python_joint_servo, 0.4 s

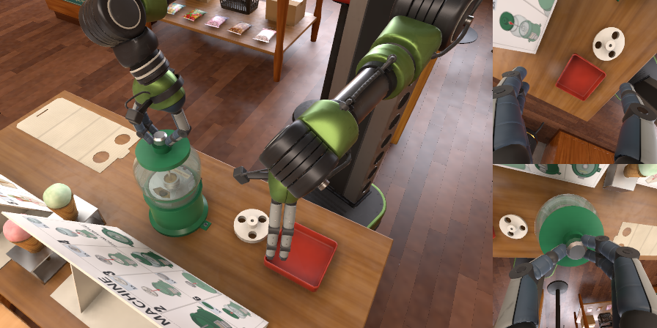R joints -15 43 45 29 -95 75, 670 -30 1042, 9 -15 -98, 50 -85 17, 18, tips 0 -18 144, 12 16 145, -12 18 146. L joints 5 29 55 26 -112 41, 594 222 965, 6 0 -100, -73 -68 -4, 126, tips 0 75 145, 12 -74 147, -12 -74 147. Torso joints 836. Base. Camera 873 438 1502, -45 -49 -75, -74 67 0
right.servo_j([-0.264, 0.747, 0.781, 0.505, -1.662, 1.309])
right.gripper.move(0.018)
right.move_thumb(0.000, -0.018, 0.144)
right.move_index(0.012, 0.016, 0.145)
right.move_middle(-0.012, 0.018, 0.146)
left.servo_j([0.088, 0.503, 0.960, 0.448, -1.948, 0.712])
left.gripper.move(0.126)
left.move_thumb(0.000, 0.075, 0.145)
left.move_index(0.012, -0.074, 0.147)
left.move_middle(-0.012, -0.074, 0.147)
torso.move(0.836)
base.move(0.000, 0.000, 0.000)

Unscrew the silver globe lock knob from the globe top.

right.servo_j([-0.297, 0.897, 0.500, 0.112, -1.917, 0.212])
right.gripper.move(0.003)
right.move_thumb(0.000, 0.016, 0.124)
right.move_index(0.012, -0.008, 0.134)
right.move_middle(-0.012, -0.009, 0.134)
left.servo_j([0.088, 0.508, 0.950, 0.447, -1.945, 0.711])
